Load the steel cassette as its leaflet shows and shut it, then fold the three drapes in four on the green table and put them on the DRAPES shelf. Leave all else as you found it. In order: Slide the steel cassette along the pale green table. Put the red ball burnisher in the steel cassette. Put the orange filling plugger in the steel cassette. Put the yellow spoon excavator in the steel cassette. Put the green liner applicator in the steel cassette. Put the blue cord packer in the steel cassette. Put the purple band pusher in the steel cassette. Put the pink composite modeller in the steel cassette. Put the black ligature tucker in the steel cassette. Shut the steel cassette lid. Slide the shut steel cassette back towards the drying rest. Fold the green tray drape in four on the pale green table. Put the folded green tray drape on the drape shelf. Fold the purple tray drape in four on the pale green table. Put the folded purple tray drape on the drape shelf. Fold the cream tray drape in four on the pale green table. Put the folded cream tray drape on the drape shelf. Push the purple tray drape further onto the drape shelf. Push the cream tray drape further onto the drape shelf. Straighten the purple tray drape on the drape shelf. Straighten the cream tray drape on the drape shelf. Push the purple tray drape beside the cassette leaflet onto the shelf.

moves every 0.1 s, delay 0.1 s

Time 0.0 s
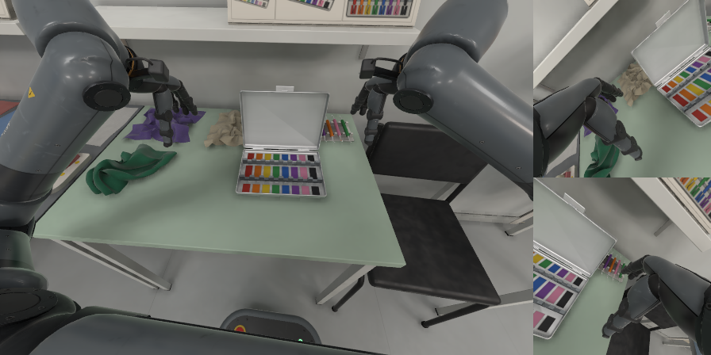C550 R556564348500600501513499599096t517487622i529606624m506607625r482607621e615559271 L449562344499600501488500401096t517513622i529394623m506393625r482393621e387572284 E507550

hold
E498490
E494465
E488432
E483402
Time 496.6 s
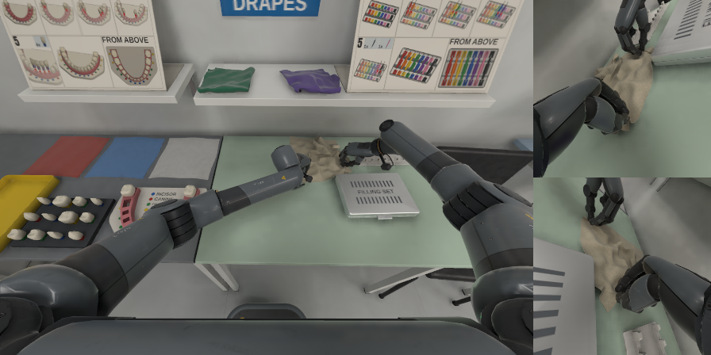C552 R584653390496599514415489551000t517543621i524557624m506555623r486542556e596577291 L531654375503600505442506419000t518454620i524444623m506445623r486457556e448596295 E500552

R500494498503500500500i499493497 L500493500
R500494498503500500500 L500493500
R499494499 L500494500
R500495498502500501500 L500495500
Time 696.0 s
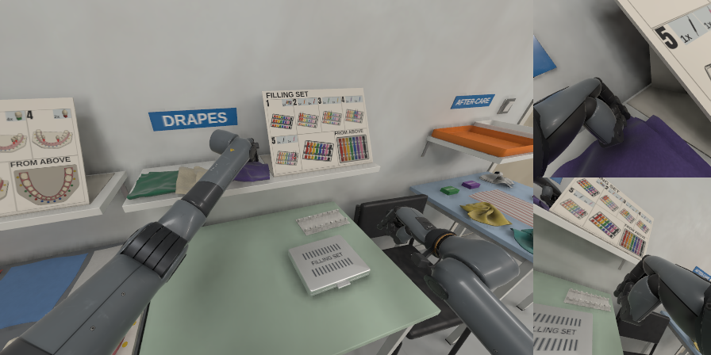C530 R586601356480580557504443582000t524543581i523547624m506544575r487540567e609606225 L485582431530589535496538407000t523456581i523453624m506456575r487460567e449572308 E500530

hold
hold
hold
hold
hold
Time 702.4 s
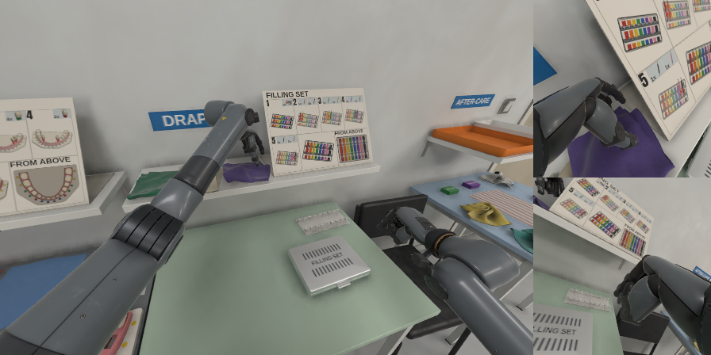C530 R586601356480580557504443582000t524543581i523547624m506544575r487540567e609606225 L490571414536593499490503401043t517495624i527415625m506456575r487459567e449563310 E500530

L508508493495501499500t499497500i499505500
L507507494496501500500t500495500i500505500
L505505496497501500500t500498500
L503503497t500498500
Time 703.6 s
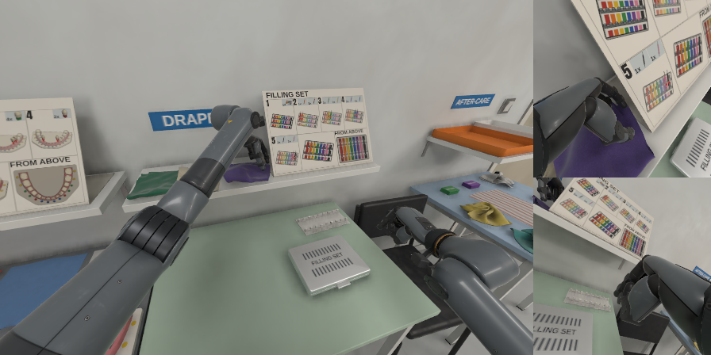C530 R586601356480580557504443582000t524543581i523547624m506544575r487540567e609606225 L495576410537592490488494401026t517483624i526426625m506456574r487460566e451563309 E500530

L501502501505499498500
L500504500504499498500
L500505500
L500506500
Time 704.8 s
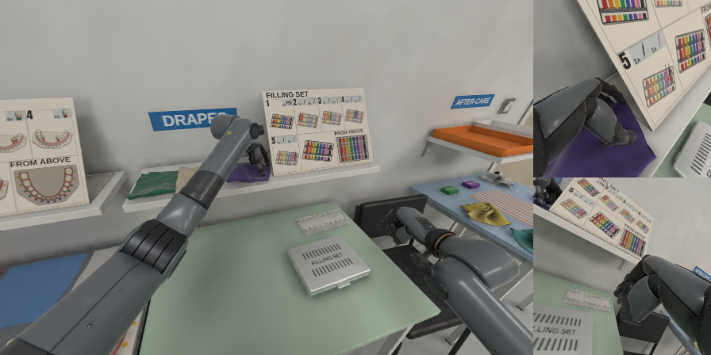C530 R586601356480580557504443582000t524543581i523547624m506544575r487540567e609606225 L495580410539592495489499401035t517489624i527418625m506456575r487460567e449570308 E500530

L500505500e494502500
L500500500e500500500
Lt499501500
hold
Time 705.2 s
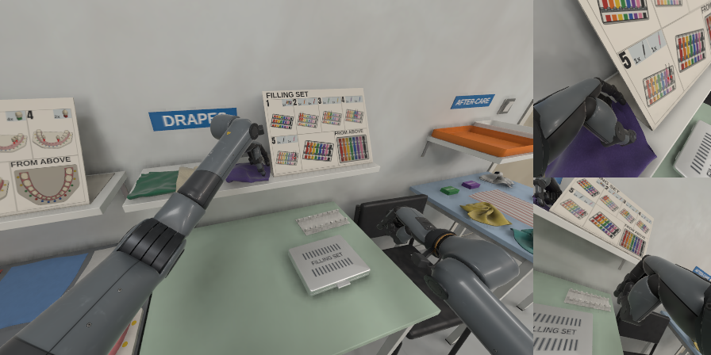C530 R586601356480580557504443582000t524543581i523547624m506544575r487540567e609606225 L495580410539592495489499401035t518489624i527418625m506456575r487460567e449570309 E500530

hold
hold
hold
hold
L501501500499500500500
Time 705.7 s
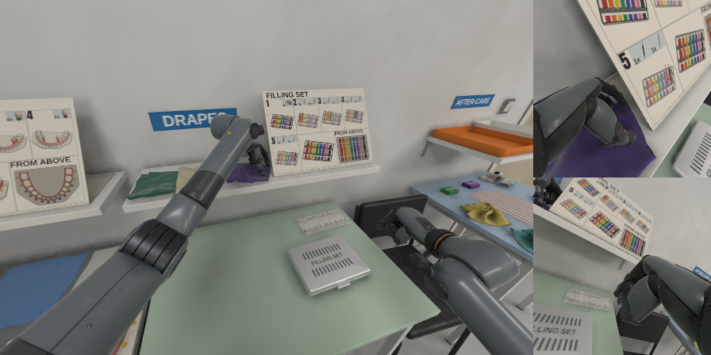C530 R586601356480580557504443582000t524543581i523547624m506544575r487540567e609606225 L495580410539592495489499401036t517489623i527418625m506456575r487460567e449570308 E500530

L501502500498500501500
L500502501498500501500
L500501501498500501500
L500502501
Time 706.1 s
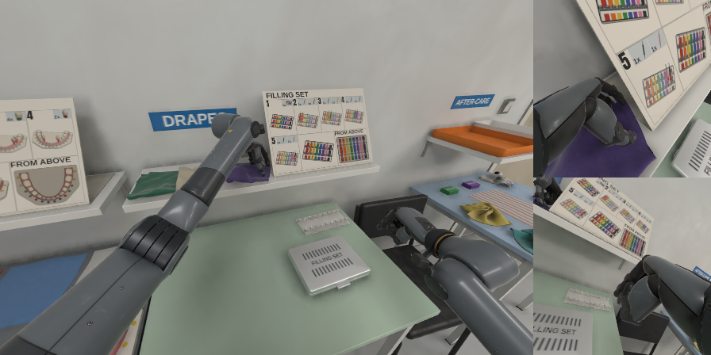C530 R586601356480580557504443582000t524543581i523547624m506544575r487540567e609606225 L495580410538592492489496401036t517489623i527418625m506456575r487460567e450568309 E500530

L500502500498500500500
L500503500
L500503501498500501500
hold
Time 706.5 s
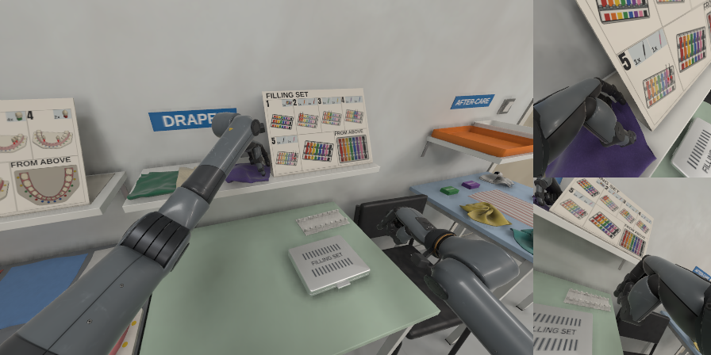C530 R586601356480580557504443582000t524543581i523547624m506544575r487540567e609606225 L495580410538592491489495401036t517489623i527418625m506456575r487460567e451566309 E500530

hold
Li500500501
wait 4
L500505500
L500505500501500499500
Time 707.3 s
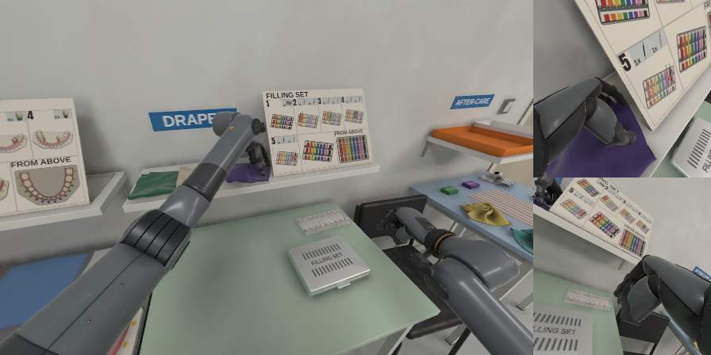C530 R586601356480580557504443582000t524543581i523547624m506544575r487540567e609606225 L495580411538592490489494401036t517490623i527419625m506456575r487460567e452565309 E500530

L500506500502500499500
Li500500499
L500505500500500500500
hold
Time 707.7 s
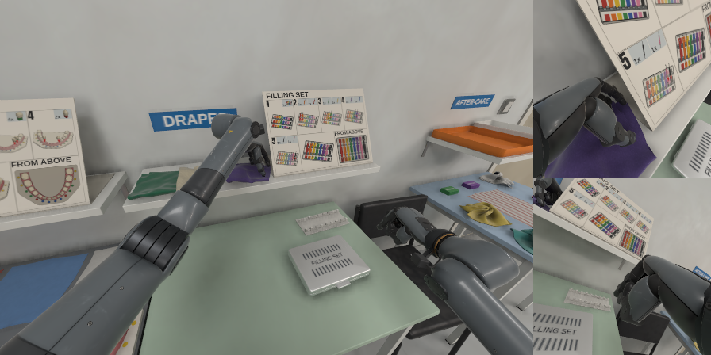C530 R586601356480580557504443582000t524543581i523547624m506544575r487540567e609606225 L495580411539592493489497401036t517490623i527418625m506456575r487460567e450568309 E500530

hold
Lt500499500
hold
hold
Li500500501
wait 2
Lt499501500i500499500
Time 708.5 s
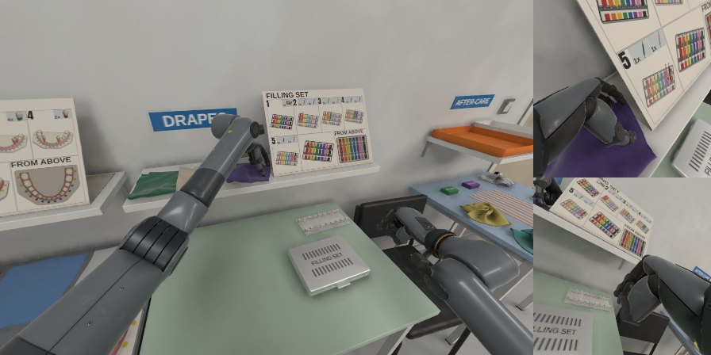C530 R586601356480580557504443582000t524543581i523547624m506544575r487540567e609606225 L495580410539592493489497401036t517489623i527418625m506456575r487460567e450569309 E500530

L501505501500498500500t499502501i500498500
L501505501500497500500
L501505501500497500500t500504500i501495500
L501505500500496500500i500497500
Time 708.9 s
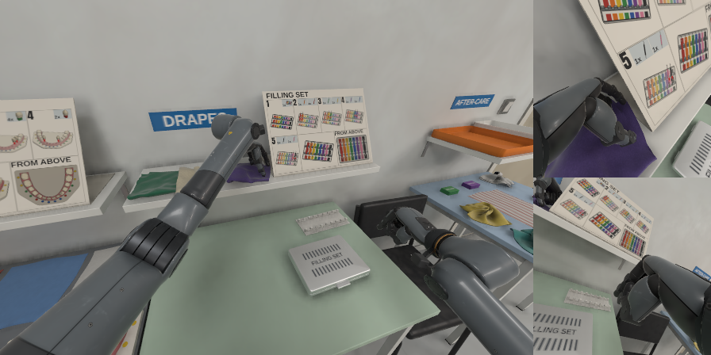C530 R586601356480580557504443582000t524543581i523547624m506544575r487540567e609606225 L495580411539592494491498400037t517490624i527416625m506456575r487460567e450570309 E500530

L501505500500496501500t499507500i500497500
L501504501500496501500t499506500
L500505501500497500500t499508500i500495500
L500505501500497500500i500494499
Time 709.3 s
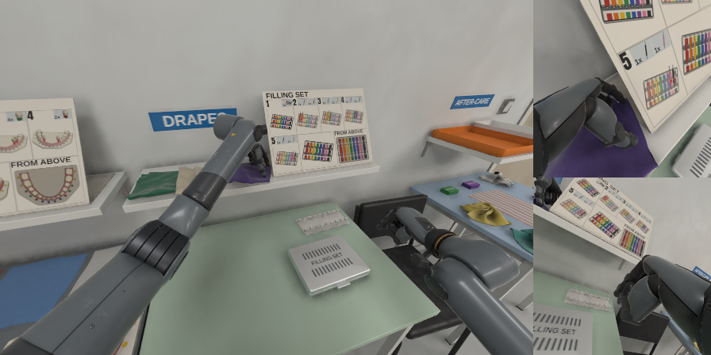C530 R586601356480580557504443582000t524543581i523547624m506544575r487540567e609606225 L495580411539592497497498400044t517496624i527414625m506456575r487460567e450571309 E500530

L500505501500497500500t500507499i501491499
L500504501500497500500
Lt499504499i500495500
L500504500i500498500
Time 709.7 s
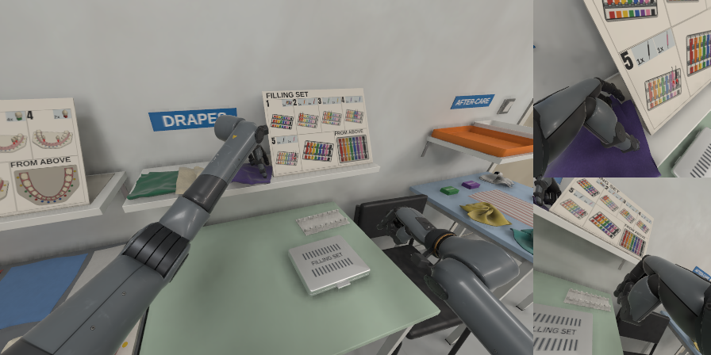C530 R586601356480580557504443582000t524543581i523547624m506544575r487540567e609606225 L495581411539592498501498400054t517502623i528406624m506456575r487460567e450572308 E500530

Lt499500500
L500504501i500501500
Lt499498500i500502500
Lt498497500i500503500
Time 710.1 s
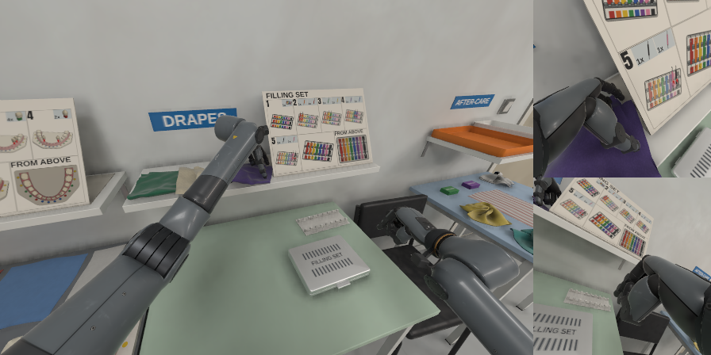C530 R586601356480580557504443582000t524543581i523547624m506544575r487540567e609606225 L495581411539592498501498400056t517503623i528405624m506456575r487460567e450572308 E500530

Li500503501
L500504500t498496501i499504501
Lt498495501
Li499505501
L500503501502500500500t499495500
L499502501504499500500t499494500i500504500
